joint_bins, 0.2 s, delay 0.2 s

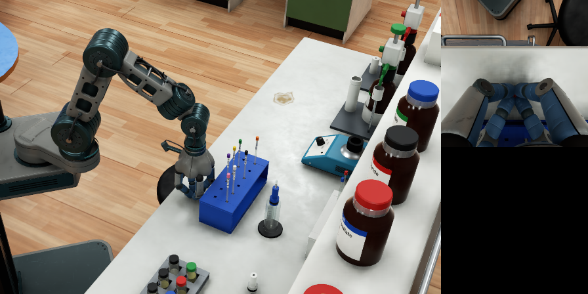R joints 49 -24 15 120 0 45 -26, 467 -268 18, 0 0 -100, 100 0 0, 5, tips 0 -11 157, 12 0 157, 0 13 157, -12 0 157. Torso joints 581. Camera 99 -1512 1253, 26 73 -63, 95 -30 4

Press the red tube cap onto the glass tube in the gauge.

128 128 126 128 128 131 128 0 128 128 128 128 128 128 128 128 128 128 128 128 128
